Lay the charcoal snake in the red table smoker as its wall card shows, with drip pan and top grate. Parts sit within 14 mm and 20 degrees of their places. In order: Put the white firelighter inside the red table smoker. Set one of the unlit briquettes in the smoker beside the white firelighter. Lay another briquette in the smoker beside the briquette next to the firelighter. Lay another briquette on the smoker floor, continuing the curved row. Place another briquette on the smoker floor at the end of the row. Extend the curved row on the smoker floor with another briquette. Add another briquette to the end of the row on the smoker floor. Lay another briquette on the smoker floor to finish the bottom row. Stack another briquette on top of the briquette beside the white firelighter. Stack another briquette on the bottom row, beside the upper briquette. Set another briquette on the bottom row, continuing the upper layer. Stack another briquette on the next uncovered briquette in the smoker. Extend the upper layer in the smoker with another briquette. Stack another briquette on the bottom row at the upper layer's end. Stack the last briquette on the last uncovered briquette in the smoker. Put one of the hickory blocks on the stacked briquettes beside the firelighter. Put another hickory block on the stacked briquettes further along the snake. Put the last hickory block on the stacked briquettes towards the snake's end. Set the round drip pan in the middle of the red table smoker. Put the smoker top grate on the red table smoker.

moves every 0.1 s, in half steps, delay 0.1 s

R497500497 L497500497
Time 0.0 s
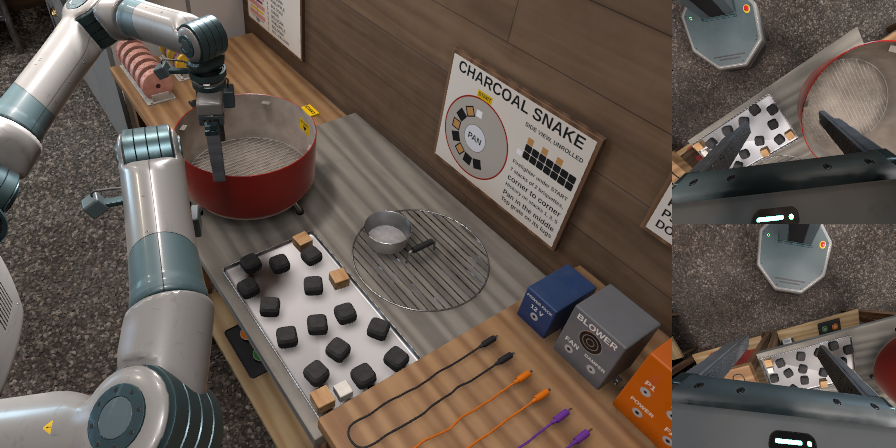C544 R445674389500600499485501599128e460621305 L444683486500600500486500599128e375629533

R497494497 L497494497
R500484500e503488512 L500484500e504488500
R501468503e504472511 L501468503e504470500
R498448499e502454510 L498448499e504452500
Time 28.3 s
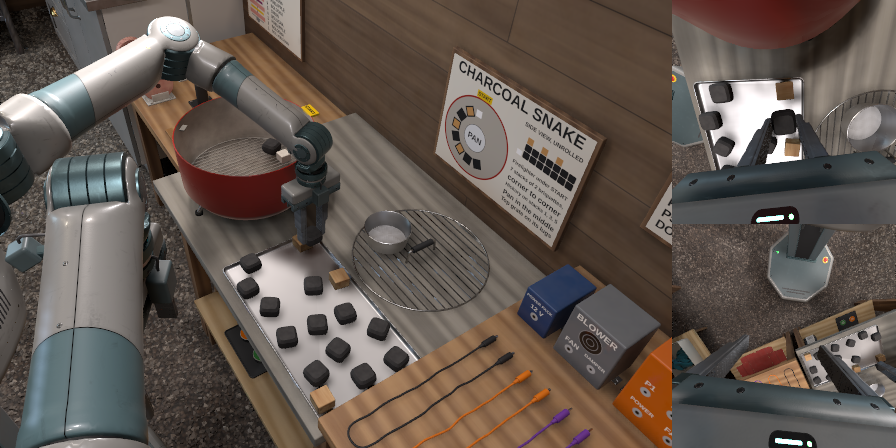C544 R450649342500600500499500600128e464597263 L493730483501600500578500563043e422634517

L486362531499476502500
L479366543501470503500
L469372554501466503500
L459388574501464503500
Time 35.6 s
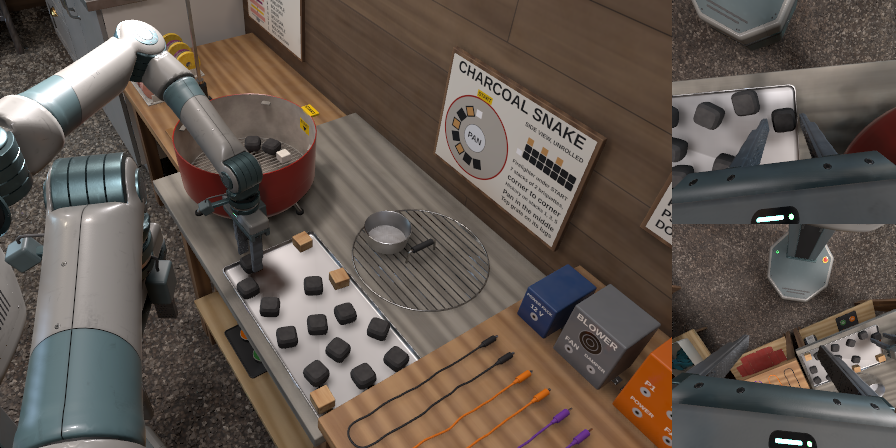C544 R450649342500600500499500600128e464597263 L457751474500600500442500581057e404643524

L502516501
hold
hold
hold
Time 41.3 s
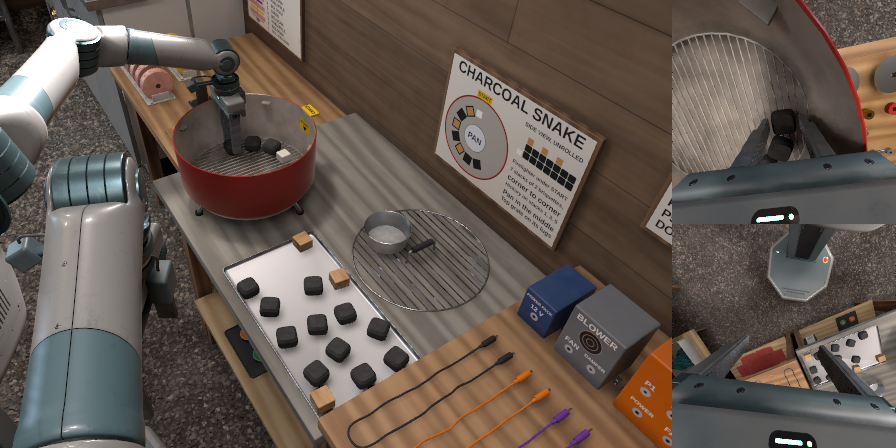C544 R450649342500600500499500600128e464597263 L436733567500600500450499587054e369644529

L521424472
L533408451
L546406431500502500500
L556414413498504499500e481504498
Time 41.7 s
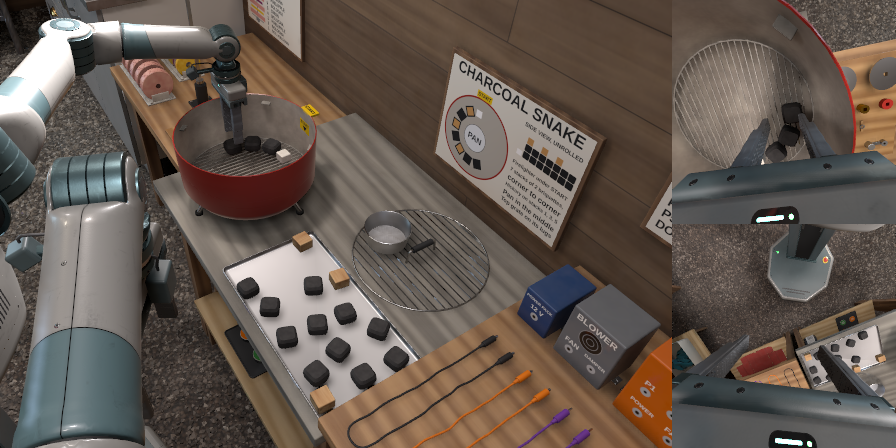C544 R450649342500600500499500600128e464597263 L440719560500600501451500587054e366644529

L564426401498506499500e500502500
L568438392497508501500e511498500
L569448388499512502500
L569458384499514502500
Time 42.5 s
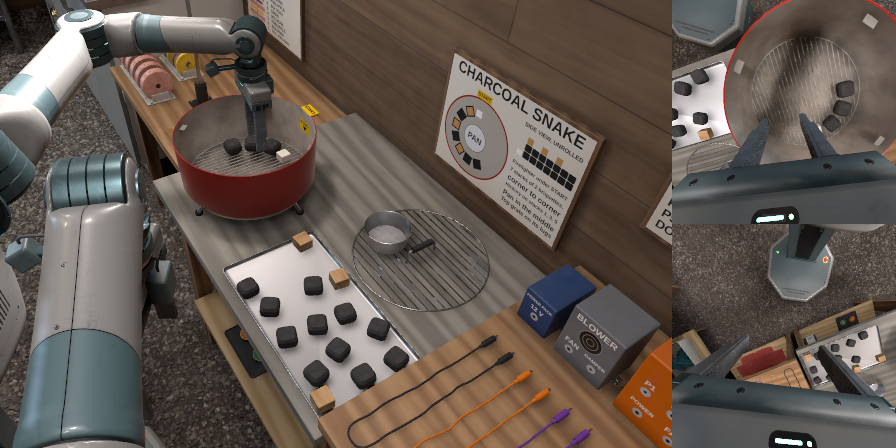C544 R450649342500600500499500600128e464597263 L462700523500600501462499592057e380638529

L574486378497514501500
L574496378498514499500
L573506375498514499500e580466483
L570522376498516499500e584464478
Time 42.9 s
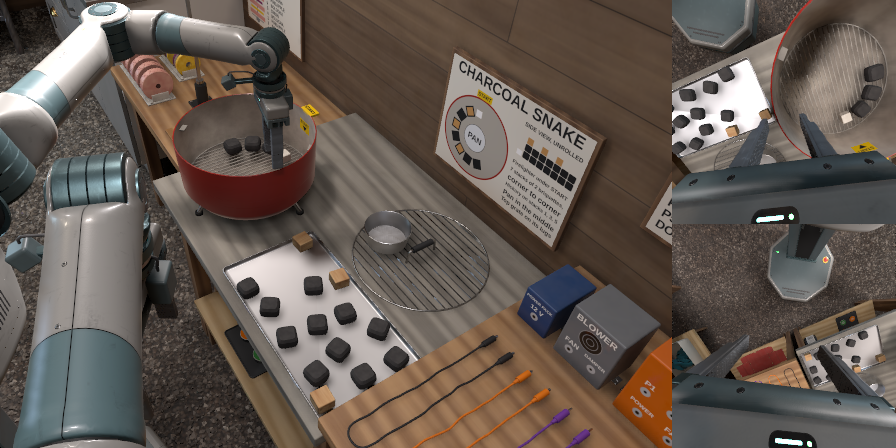C544 R450649342500600500499500600128e464597263 L472698505500600501468499595057e391634528

L569536380498516499500e588468474
L564554386497514501500
L559572393497514501500
L550592402497514501500
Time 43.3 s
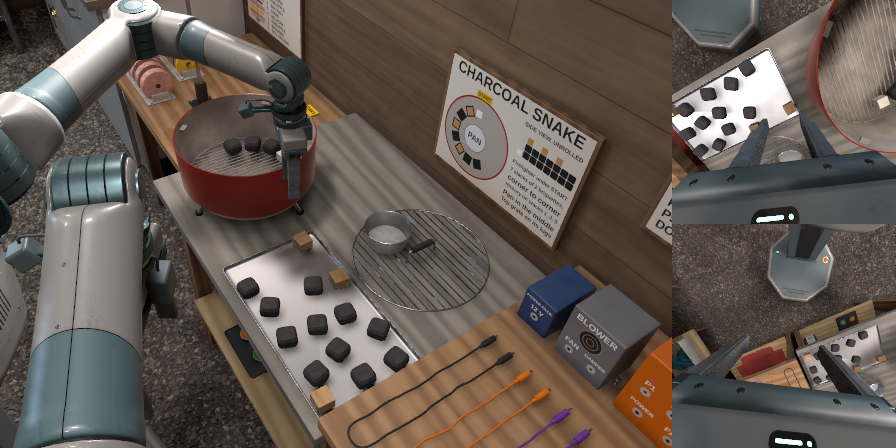C544 R450649342500600500499500600128e464597263 L484705483499600501477499597057e412629521

L543608414498514499500
L537620422498514499500
L533626430498514499500e571528464
L531628435498514499500e570532461
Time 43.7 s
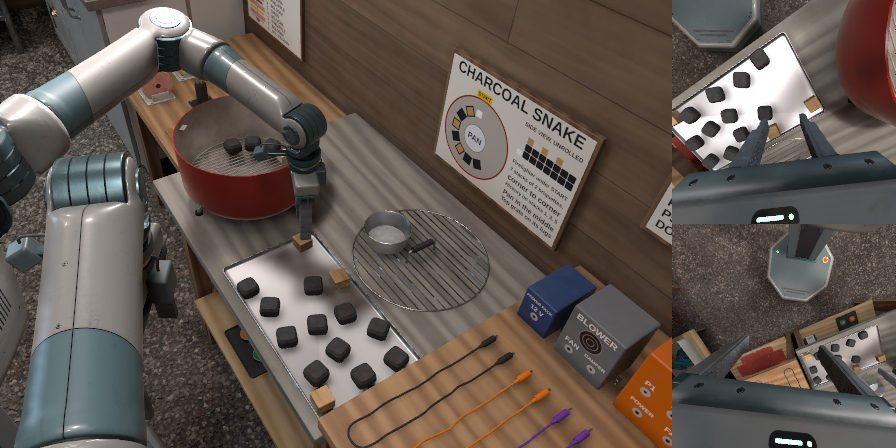C544 R450649342500600500499500600128e464597263 L490723469499600500485499599057e426634515

L529626439499512497500e565534461
L525612448499510497500e553534464
L520592461e542530470
L514564478e526516481
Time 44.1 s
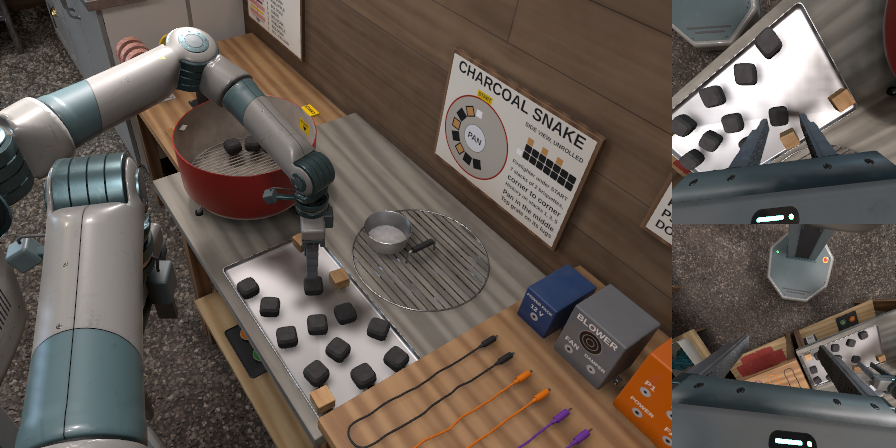C544 R450649342500600500499500600128e464597263 L494741459499600500491500600057e436640508

L509538491e513504490
Le503498497
hold
hold
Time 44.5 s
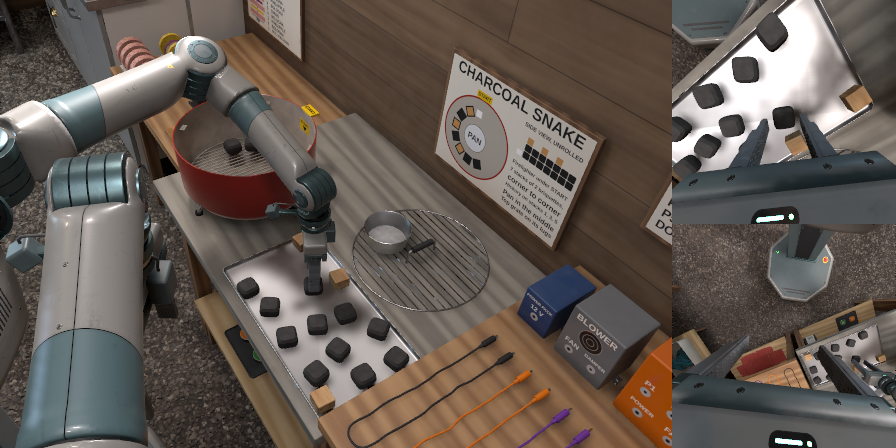C544 R450649342500600500499500600128e463597264 L495745458500600500491500600057e438642507

hold
L504524502
L504542502
L504548502
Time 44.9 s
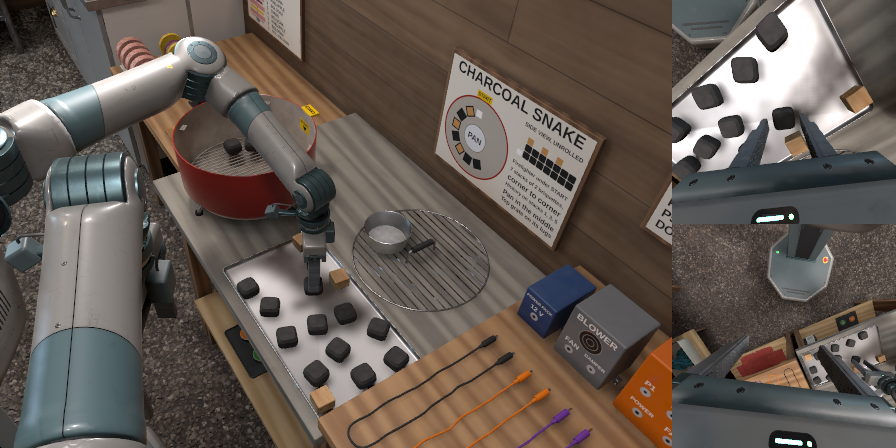C544 R450649342500600500499500600128e464597263 L495747458500600500491500600057e438643507

L504540502
L504526502
hold
hold
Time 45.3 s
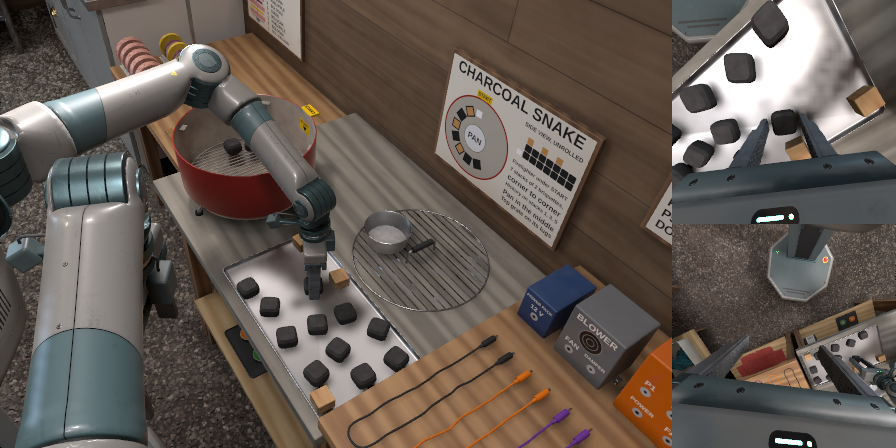C544 R450649342500600500499500600128e464597263 L495753457500600500491500600057e439646505

L501506503
L501504503499500502477
hold
hold
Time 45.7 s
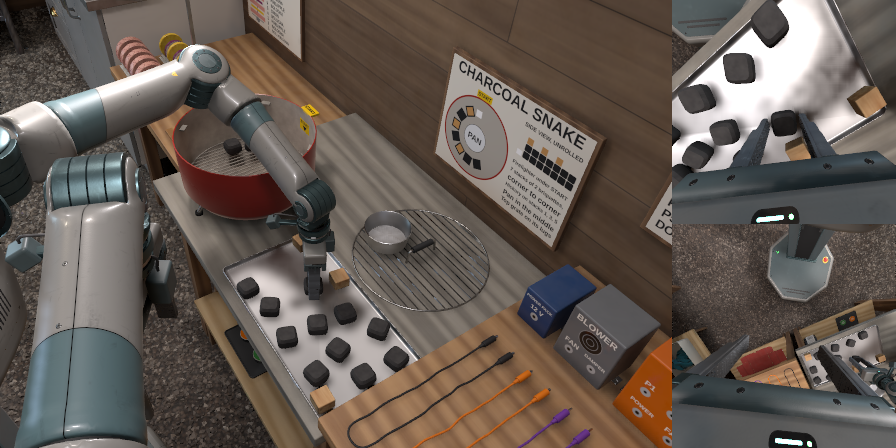C544 R450649342500600500499500600128e464597263 L495753458500600500491500600044e439646505

hold
L504502502
L504486502
L501462503
L499428508
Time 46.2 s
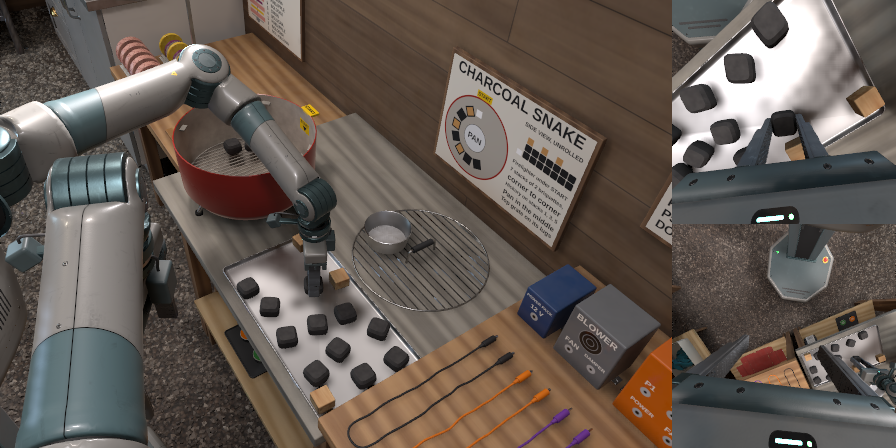C544 R450649342500600500499500600128e464597263 L495750458500600500491500600043e439645506

L494402513e468442527
L488382521500498500500e458434531
L481374529500496500500e447436536
L470376539499490502500e434438541
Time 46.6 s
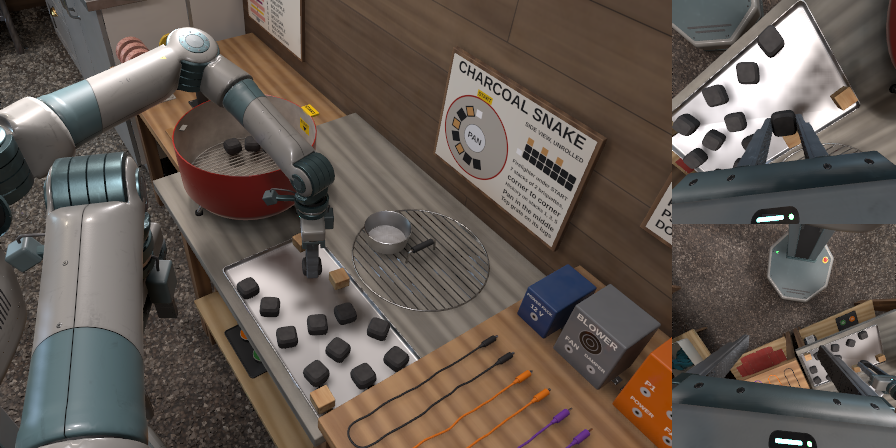C544 R450649342500600500499500600128e464596263 L493732460500600500490500600043e432636511

L463380549499484502500
L453388562499476502500
L444398572499472502500
L435410583499468502500
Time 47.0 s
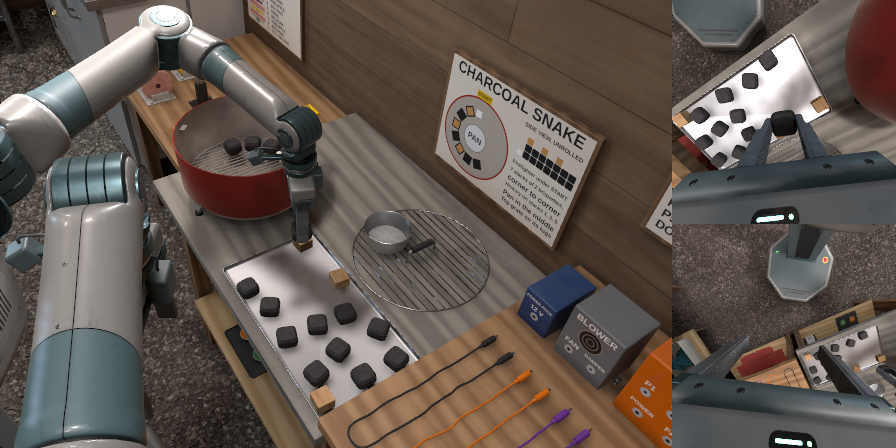C544 R450649342500600500499500600128e464597263 L487714468501600500481500598043e423631516

L430422589499468502500
L424436598501468503500
L420448602501468503500
L416458605501468503500
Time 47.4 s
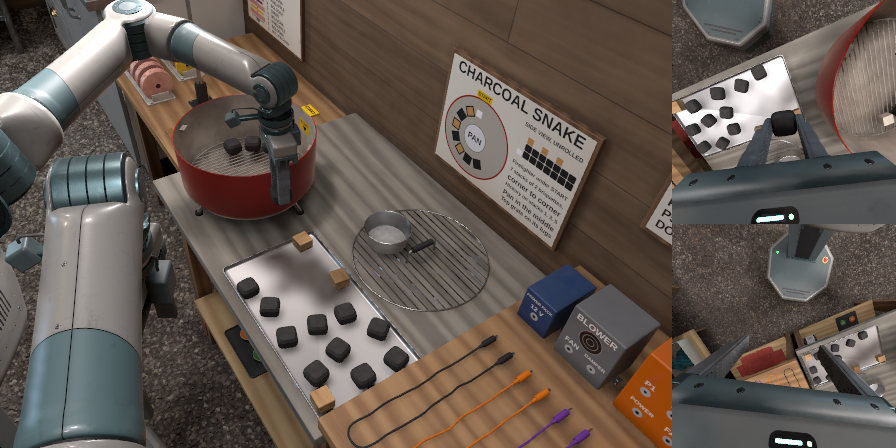C544 R450649342500600500499500600128e464597263 L475701482501600500464501593043e405631524

L415466607499468502500
L415474609501468503500
L416480611501466503500
L417488614501466503500
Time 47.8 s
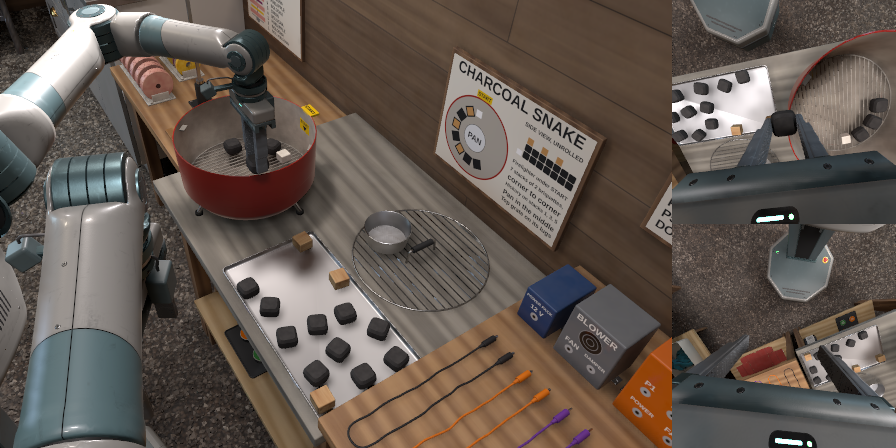C544 R450649342500600500499500600128e464597263 L461694500501600499448501585043e385636529

L418496617499466502500
L419508619499468502500e395548495
L421518618501468503500e403548492
L427534616501468503500e409550488
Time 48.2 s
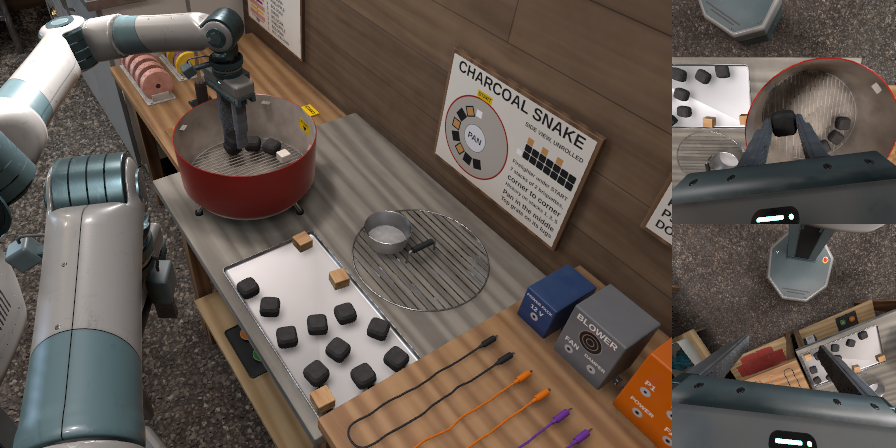C544 R450649342500600500499500600128e464597263 L445693521500600499431501572043e365644529

L434550615501468503500
L442568612502470501500
L448584606502472501500
L456598599502476501500e445530486
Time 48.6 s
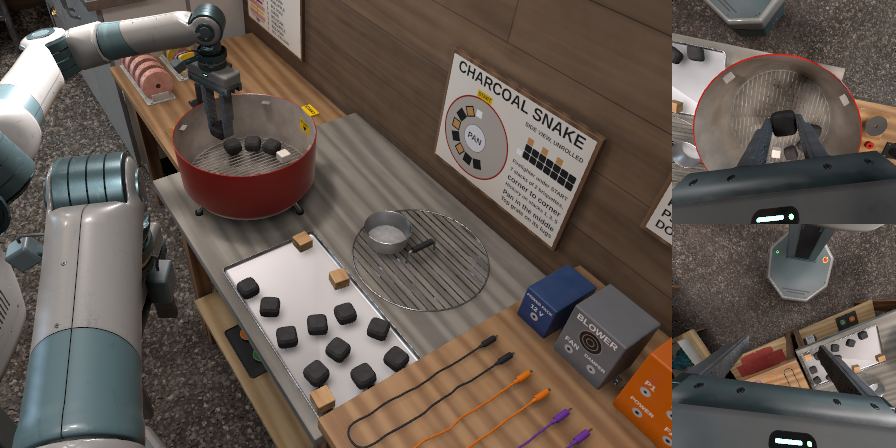C544 R450649342500600500499500600128e464597263 L434702539500600499419500559043e355649527

L462606590502482501500e453526488
L469612580e461524489
L474614569e467522490
L481608553
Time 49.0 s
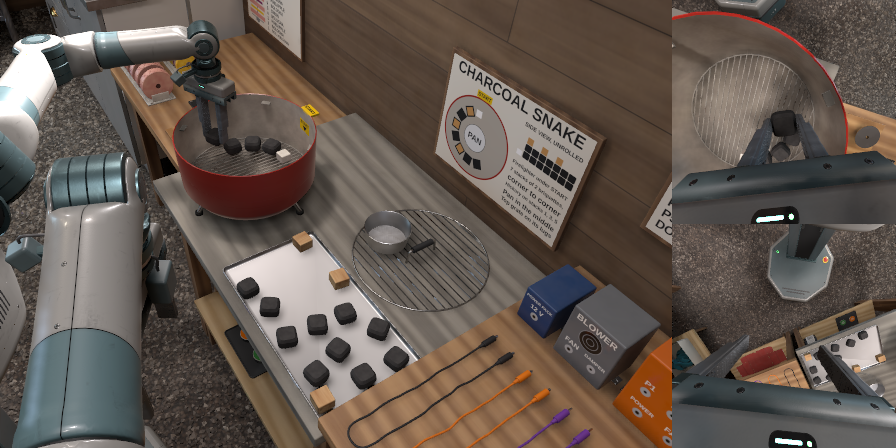C544 R450649342500600500499500600128e464597263 L428720553499600499415500552043e352652527

L488598536
L497580523
L501560512
L504538506
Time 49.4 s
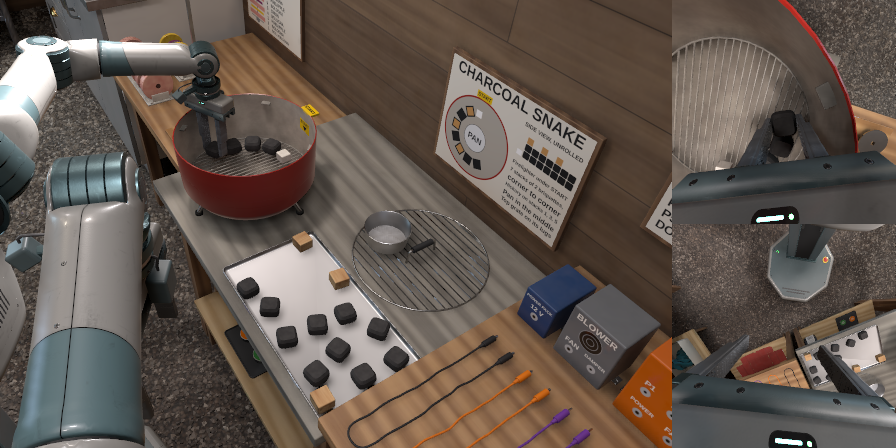C544 R450649342500600500499500600128e464597263 L426733557499600500415500552043e353652527

hold
hold
hold
hold
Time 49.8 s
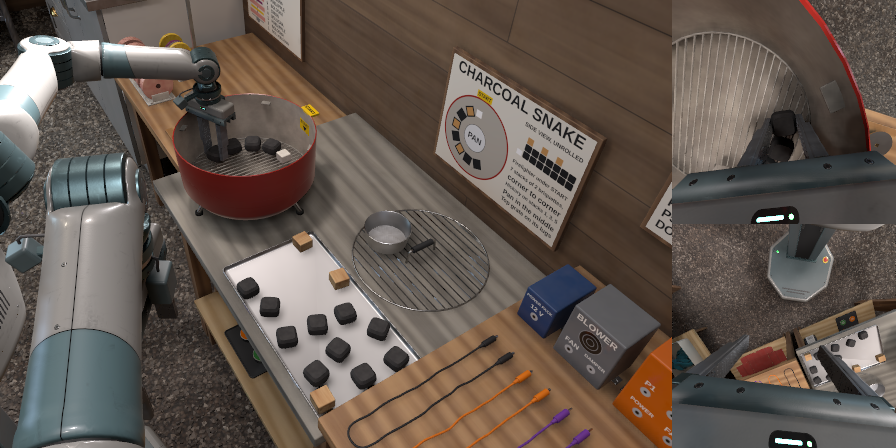C544 R450649342500600500499500600128e464597263 L426735557500600500415500552043e353652527

L502506501498500499511
hold
hold
L504506502
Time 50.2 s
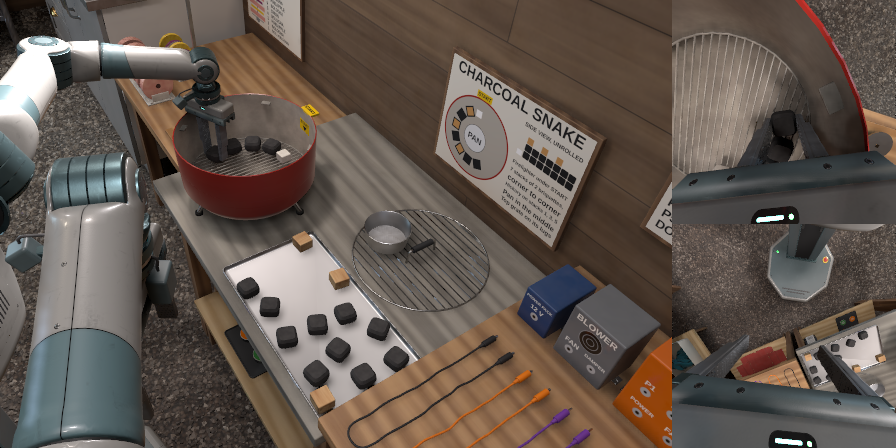C544 R450649342500600500499500600128e464597263 L426735557500600500415500552043e353652527

hold
hold
L504496502
L504478500
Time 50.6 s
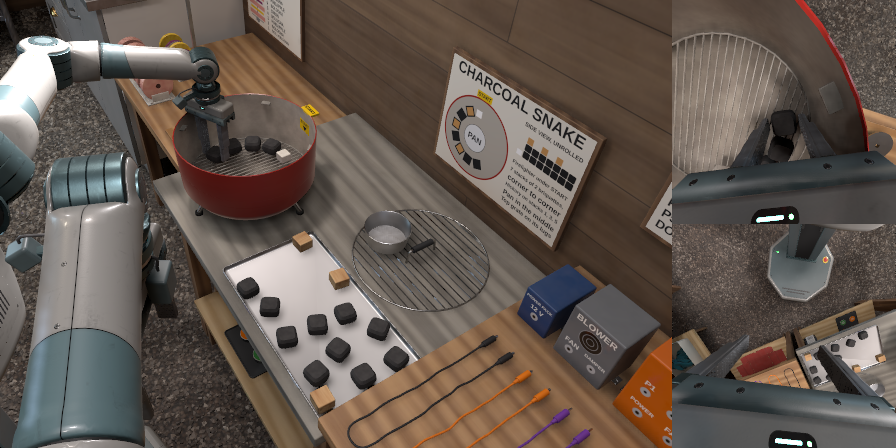C544 R450649342500600500499500600128e464597263 L426735557500600500415500552054e353652527

L508448492e466510492
L511418476e466510492
L516400455e466510492
L517398431499502502500e468504493
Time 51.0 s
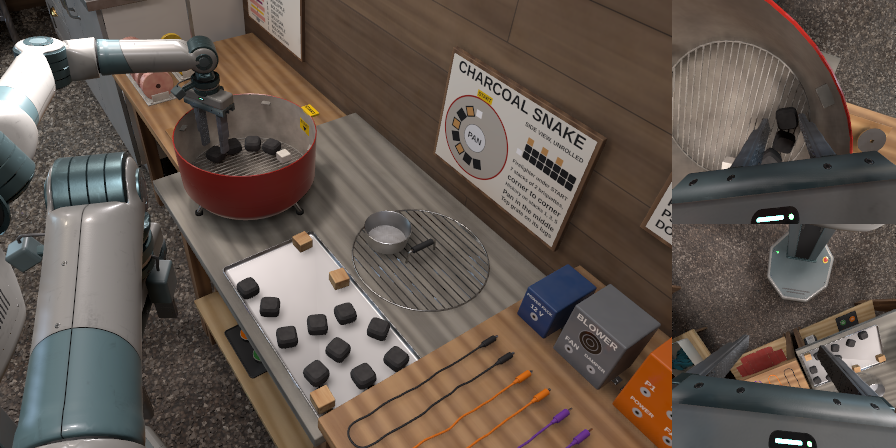C544 R450649342500600500499500600128e464597263 L427725555500600500415501552054e351652526

L521406409499504502500e478504495
L524418392499506502500e482500496
L528434379499510502500e492500499
L528446372499512502500e502498501
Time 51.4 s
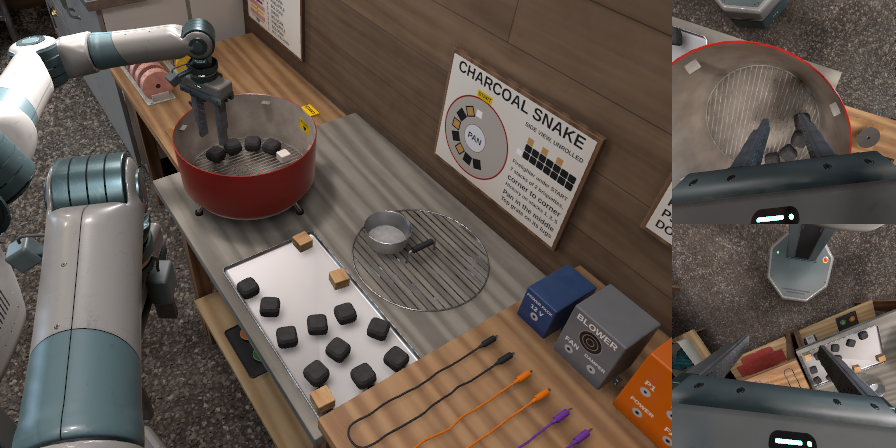C544 R450649342500600500499500600128e464597263 L430709540500600500416500554054e350652526

L531458367497514501500e512494503
L531464365497514501500e522490505
L533474361497514501503e536482507
L536480360497514501500e546476510
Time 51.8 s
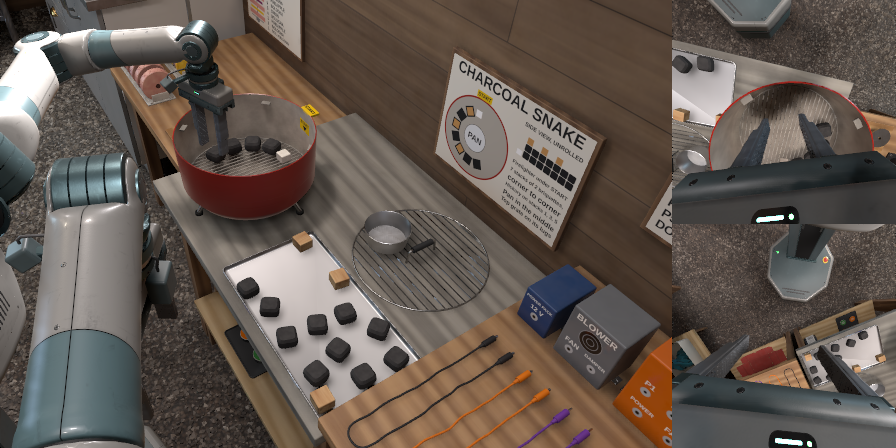C544 R450649342500600500499500600128e464597263 L435700515500600501421499561057e355649527

L538490359497512501500e561470510
L541502358496512500500e570464509
L544516362496514500500e583462506
L546530363496514500500
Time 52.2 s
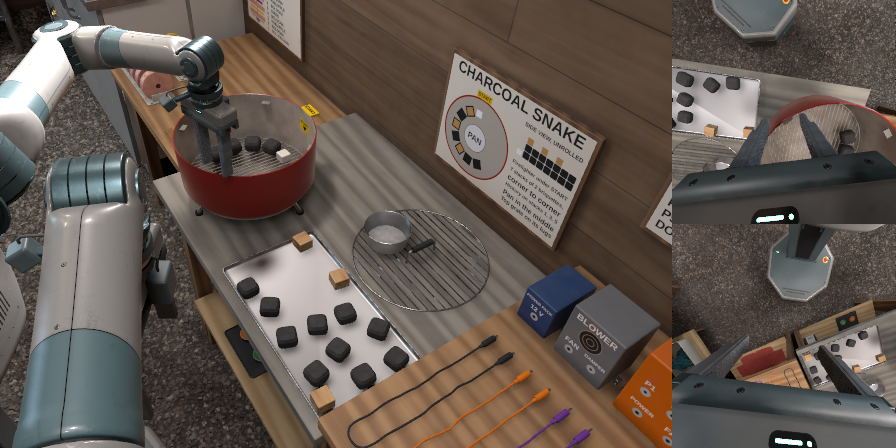C544 R450649342500600500499500600128e464597263 L441698495500600501425499566057e364645529

L549546371496514500500
L550564378497514501500
L551582389497514501500
L550598397496514500500
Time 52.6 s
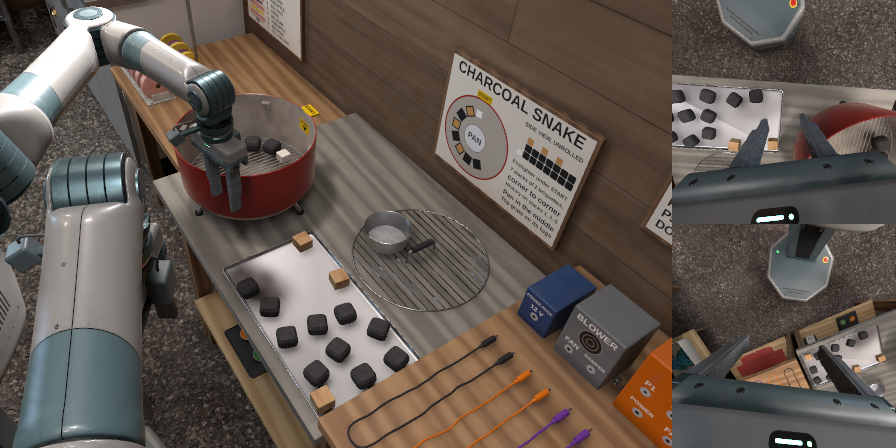C544 R450649342500600500499500600128e464597263 L449707472500600501431499572057e388636528

L543612412496514500500e622486471
L538624425496514498500e614494470
L530632443496512498500
L521636457496512498500
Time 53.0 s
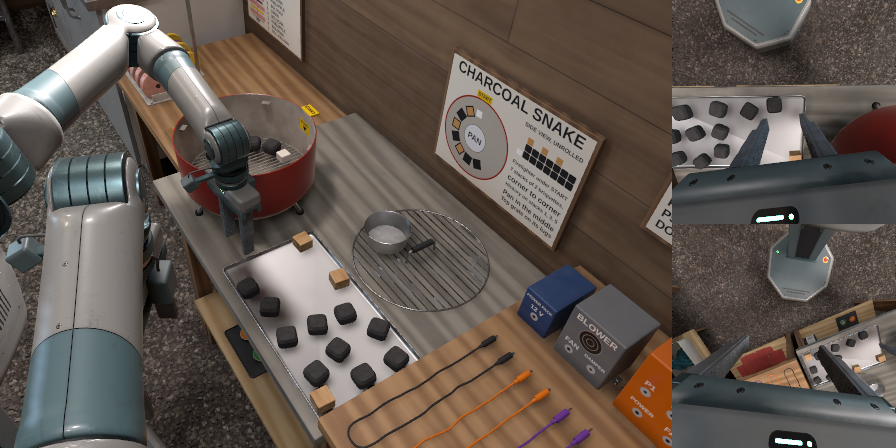C544 R450649342500600500499500600128e464597263 L456725459500600501437499577057e407635523

L514626473498510499500
L508606486
L505574493498504499500
L501542498
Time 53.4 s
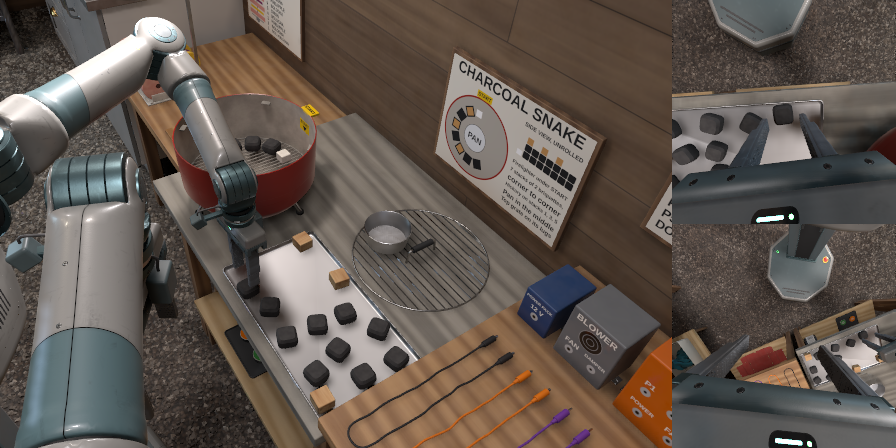C544 R450649342500600500499500600128e464597263 L457743455500600500440500580057e416640520

hold
L502508501
hold
hold
hold
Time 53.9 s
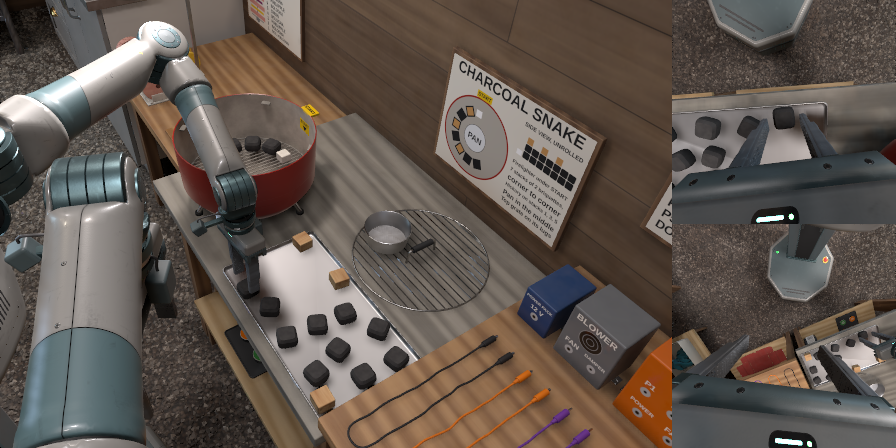C544 R450649342500600500499500600128e464597263 L457745455500600499440501580057e417641520

hold
hold
L501502503
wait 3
L504522502
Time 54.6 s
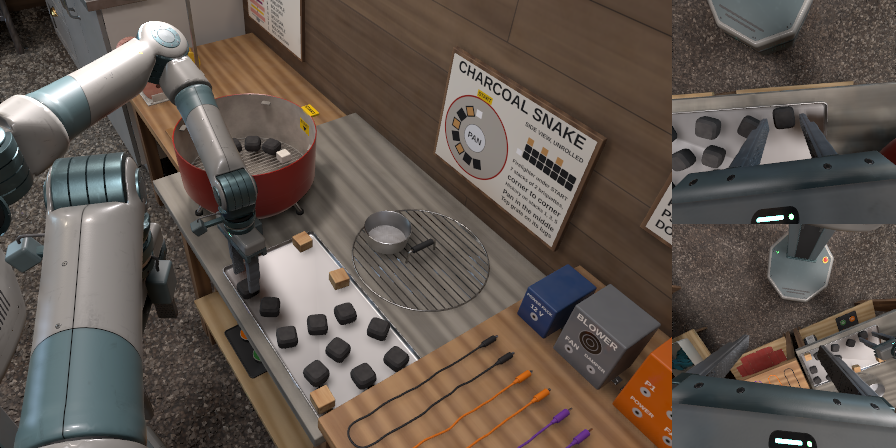C544 R450649342500600500499500600128e464597263 L457745455500600499440501580057e416641520

L504538502
L504546502
L504538502e510520493
L504526502e503516497
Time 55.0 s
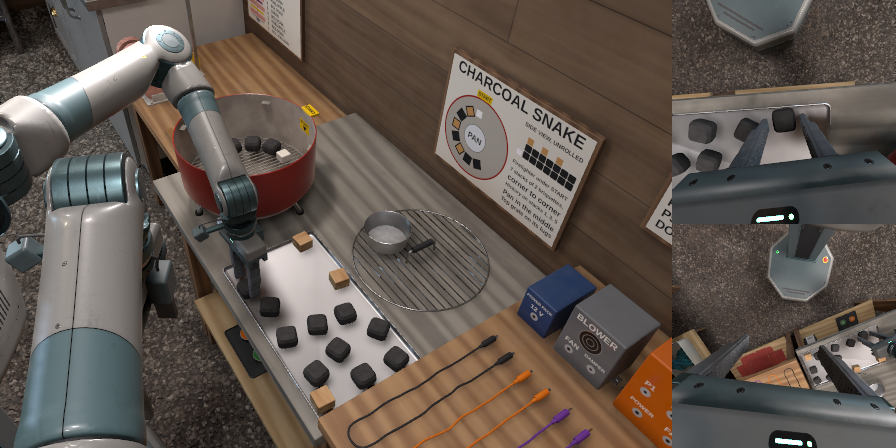C544 R450649342500600500499500600128e464597263 L458750455500600500440500580057e418644519

hold
hold
hold
L501504503500500500477
hold
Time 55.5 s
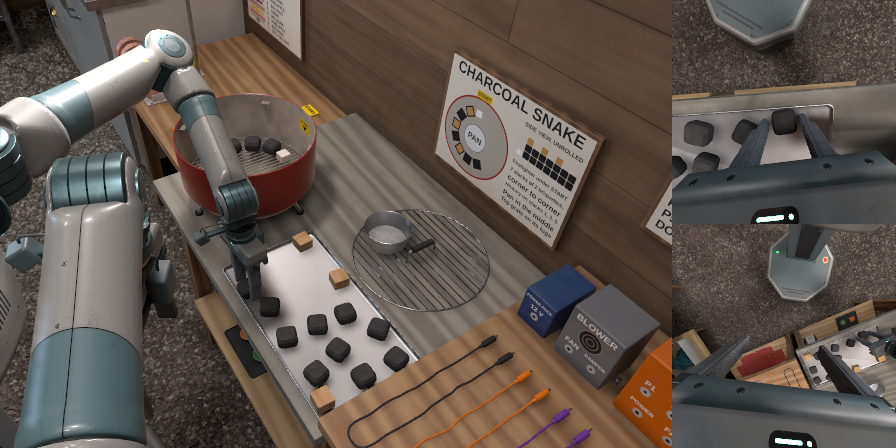C544 R450649342500600500499500600128e464597263 L458752455500600500440501580057e418645519

hold
hold
L501502503
L501486503
L503464503
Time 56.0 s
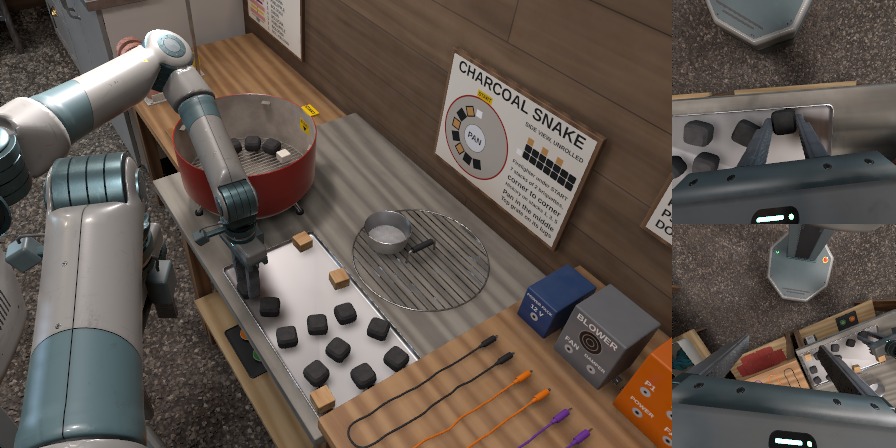C544 R450649342500600500499500600128e464597263 L458752455500600500440501580044e418645519

L502430505
L500402511
L496382518501498503500
L494372528501496503500
